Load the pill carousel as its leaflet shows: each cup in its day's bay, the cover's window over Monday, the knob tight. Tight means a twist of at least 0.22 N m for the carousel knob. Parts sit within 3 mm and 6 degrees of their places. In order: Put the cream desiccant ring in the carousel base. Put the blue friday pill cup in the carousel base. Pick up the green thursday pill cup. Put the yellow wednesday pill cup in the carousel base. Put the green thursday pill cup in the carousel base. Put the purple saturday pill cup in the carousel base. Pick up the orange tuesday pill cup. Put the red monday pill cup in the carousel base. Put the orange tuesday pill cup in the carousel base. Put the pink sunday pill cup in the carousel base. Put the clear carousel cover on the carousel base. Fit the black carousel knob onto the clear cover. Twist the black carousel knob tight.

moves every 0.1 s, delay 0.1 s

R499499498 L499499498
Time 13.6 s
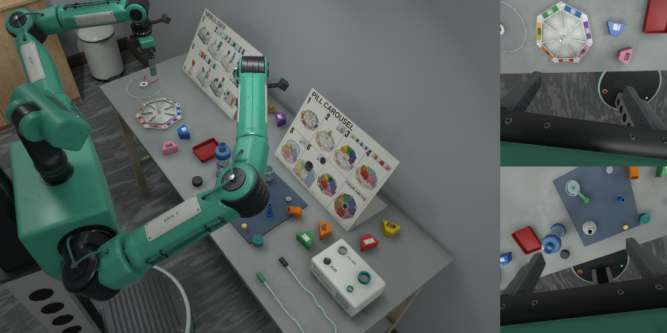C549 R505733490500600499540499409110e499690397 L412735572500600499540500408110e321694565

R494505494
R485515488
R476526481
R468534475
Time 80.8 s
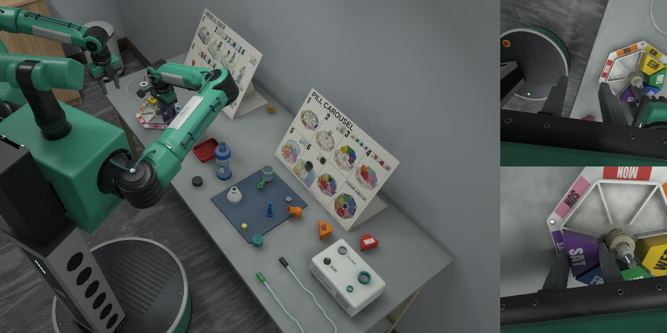C549 R418804582499600500426500567037e479717519 L372764572500600500575500566042e280693578

R501499498500500500506
R500499499
R500499499
hold
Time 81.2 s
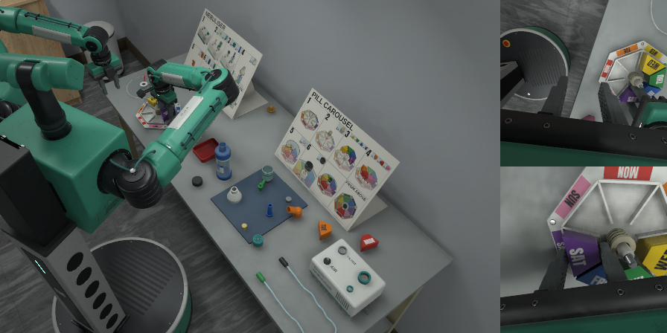C549 R418804582499600499426500567043e479717519 L372764572500600500575500566042e280693578

hold
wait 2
R500488499 L503490508500501500500
R500475498 L507479520500502500518
R502461494 L512468530500502500500
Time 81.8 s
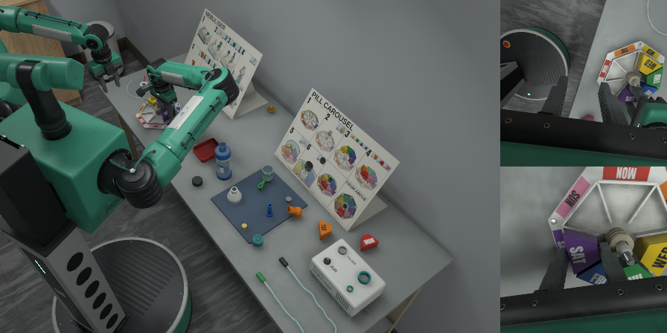C549 R418798581499600499426500567043e480715518 L373758578500600499576500565060e281692578

R503455487 L517464535501503500500
R508459470 L528465534501503500500e529486504
R512469453 L539472529500503500500e542485507
R515476443500499500500 L551482518500503500500e552487509
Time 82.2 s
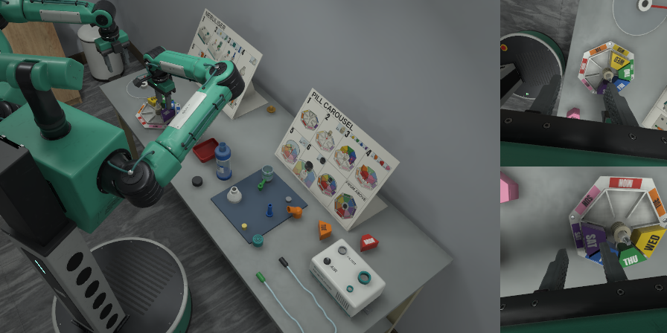C549 R421783571499600500426499567043e488704509 L384746591500600499578500562060e292687580

R515480441 L557493507501503500500e557492509
R514481441500500500500 L557505494501503500500e557497507
R513481441 L552514482501504500500e553501505
R513481441 L543523470501504499500e545503503
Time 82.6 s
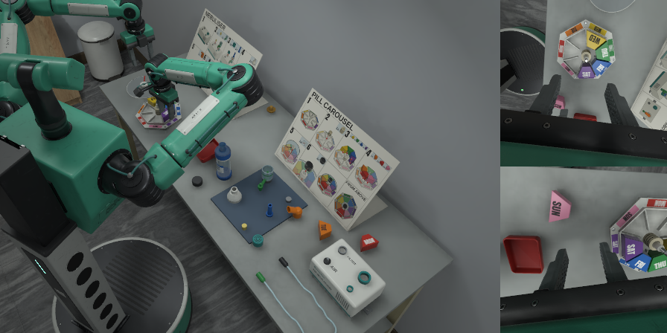C549 R428774544499600501425498567043e500696493 L409748589499600500582501558060e314685583

R514481440 L533528462500503499500e536504502
R514481440 L521527463500502499500
R513482443 L513521470500502500500
R511485452e516493459 L505511483
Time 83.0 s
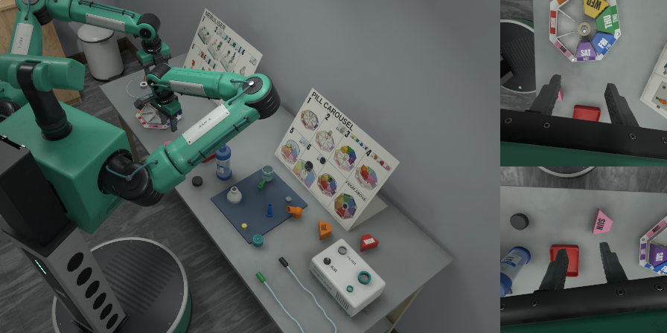C549 R433767522499600501425498567043e511691474 L418758577500600500584500555060e326686583

R508489463499500499500 L501503493
R504494479 L499500499500500499500
hold
hold
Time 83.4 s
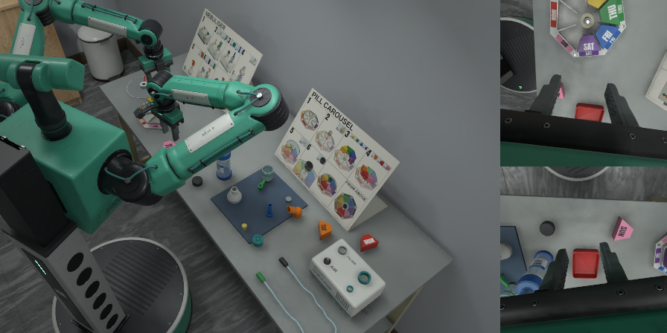C549 R436764512500600501425499567043e514689465 L418759575500600500584500555060e327686583

hold
R499499499
hold
L498499499
R498499499 L498499499
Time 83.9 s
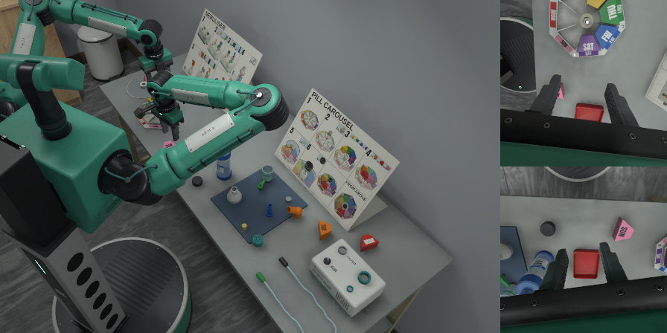C549 R436764513500600500425499567043e514689465 L418759575500600500584500555060e327686583

L498499499
hold
hold
hold
B499497498
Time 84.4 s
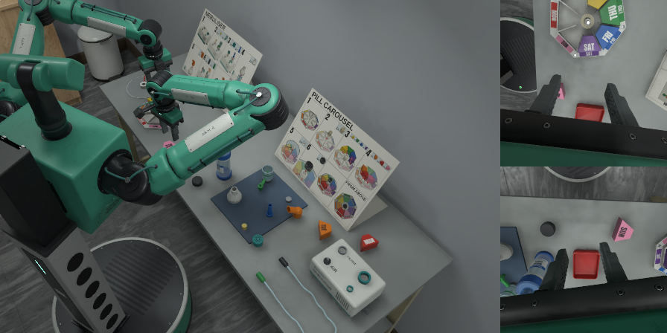C549 R436764512500600500425499567043e513689466 L418759575500600500584500555060e327686583

B495487491
B490474482
B486461473
R504499495 B482451466
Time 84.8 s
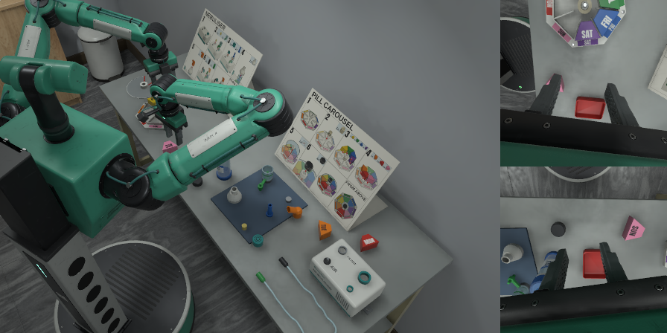C549 R445764502500600500429500570043e521689450 L430759565501600500586500551060e340686577

B479445462
B477443460
B478445461
B481450465
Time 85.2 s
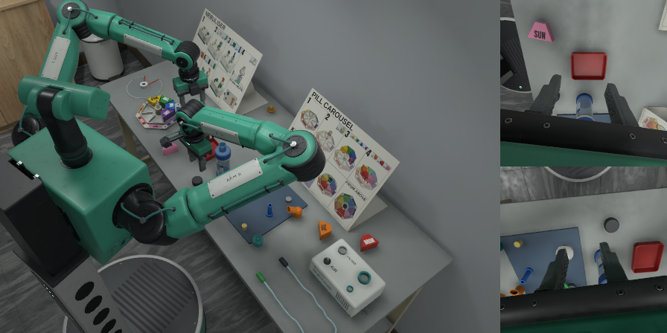C549 R469764468500600501438499579043e535689413 L462759533500600500592500539060e370686560

B485459472
L498500502 B489471480
B495485489
B498491493
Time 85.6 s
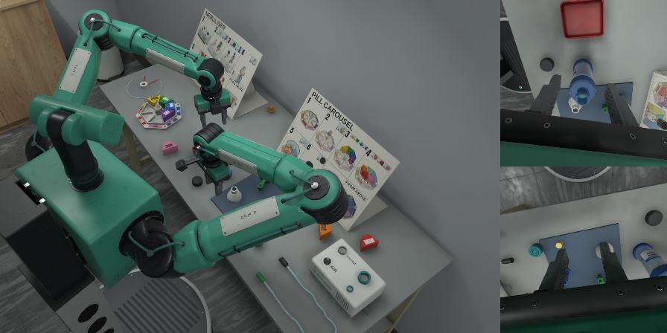C549 R477764455499600501442499582043e542689393 L473759520500600500594500535060e385686549

B498484489
B496470480
B494456471
B492446464
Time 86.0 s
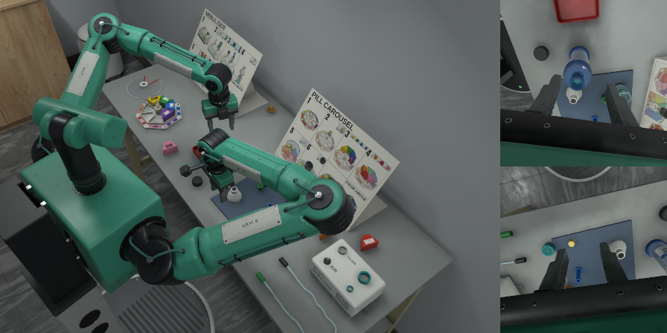C549 R486764443500600500447500585043e548689375 L485759508501600499596500530060e401686540

B491441461
B491440460
B492444462
B493451466
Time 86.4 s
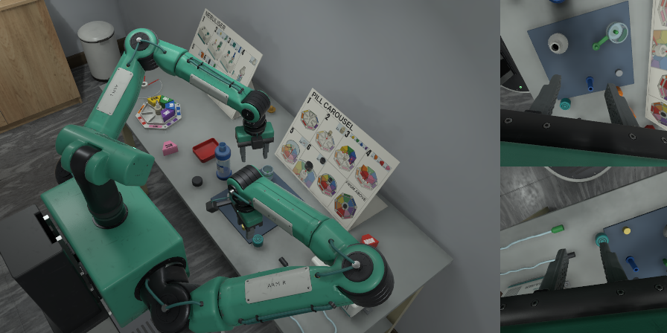C549 R507764408500600501458499591043e558689338 L515759473500600500599500517060e431686519

B494462473
B496475483
hold
hold
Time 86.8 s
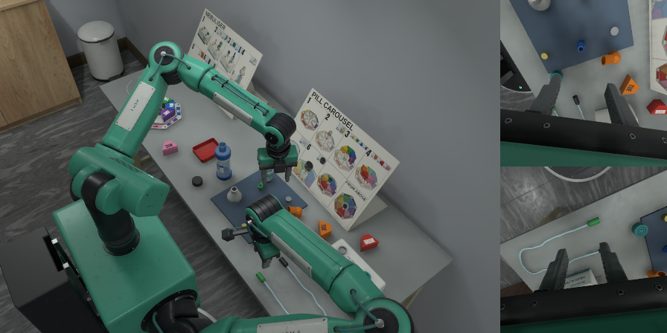C549 R512764396500600501462499592043e562689321 L523759460500600500599500513060e444686508

hold
hold
hold
hold
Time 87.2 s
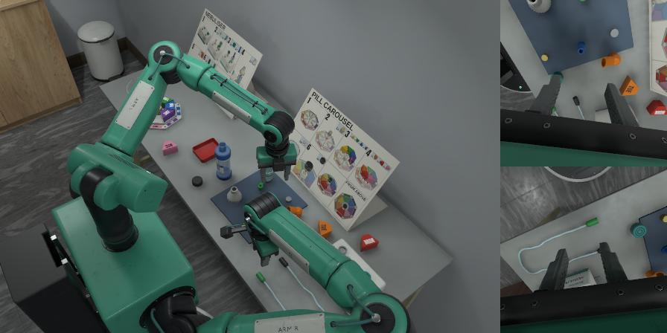C549 R512764397500600500462500592043e562689321 L523759461500600500599500513060e444686508

hold
hold
L510509496500501500500
L523520490500502500500
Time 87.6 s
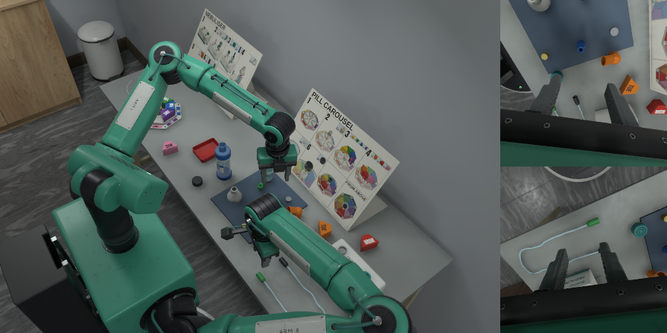C549 R512764397500600500462500592043e562689321 L525761460500600500599500512060e446687507

L536531484500503500500
L544536482500504500500
L548540480500505500500e548529473
L548541480500505499500e547531469
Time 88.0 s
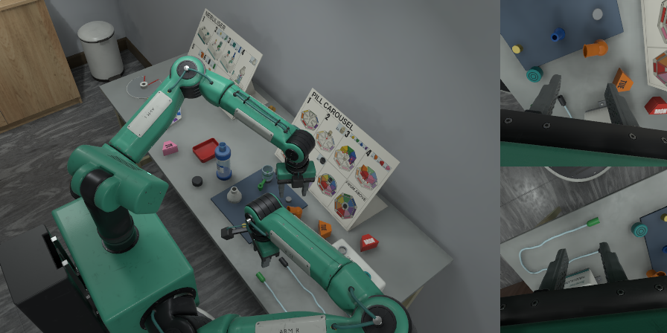C549 R512764397500600500462500592043e562689321 L542775454499600500600501507060e464697499

L548540480500504499500e544534467
L546539481500504499500
L539533484500504499500
L529525489500503499500
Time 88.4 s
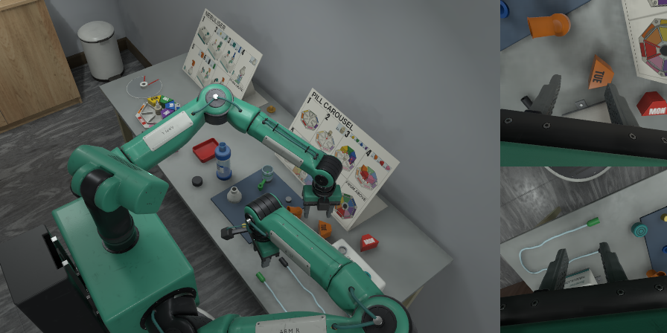C549 R512764397500600501462499592043e562689321 L563792446499600500600501500060e481711486

L516513494
hold
hold
hold
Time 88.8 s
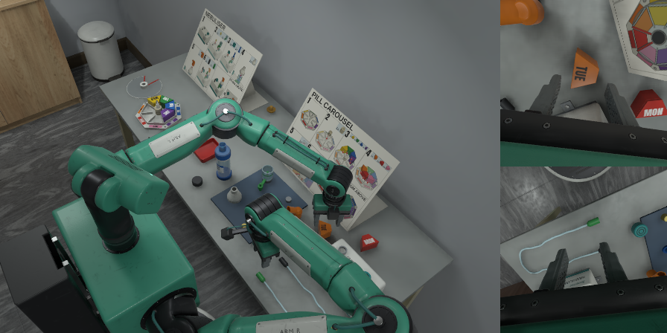C549 R512764397500600501462499592043e562689321 L566795445499600500600501500060e484715482

L500508503501500499500
L501517504
L500519503501500499500
L499514501e503507497
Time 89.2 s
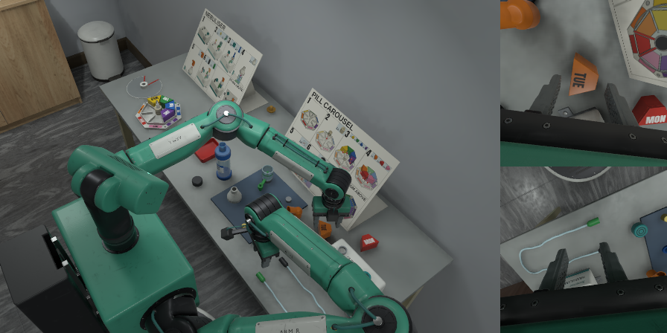C549 R512764397500600501462499592043e562689321 L566800446500600501600500500060e484718482

L498512500
L499510500
L499508500
L499504500
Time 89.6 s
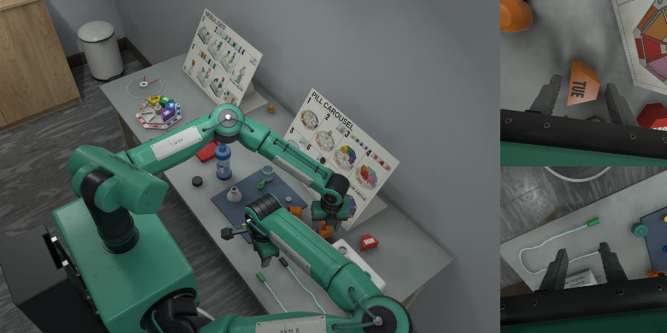C549 R512764397500600501462499592043e562689321 L566805446501600501600499500060e485720481

L498501500
hold
hold
L499499501500500500467
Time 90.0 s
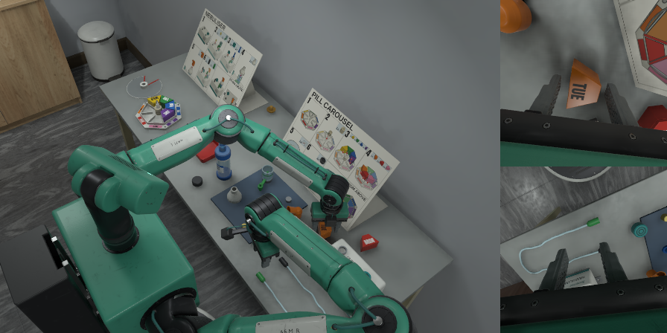C549 R512764397500600501462499592043e562689321 L566806446501600501600499500060e485720481

hold
hold
hold
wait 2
R509502498500491500500 L499486500
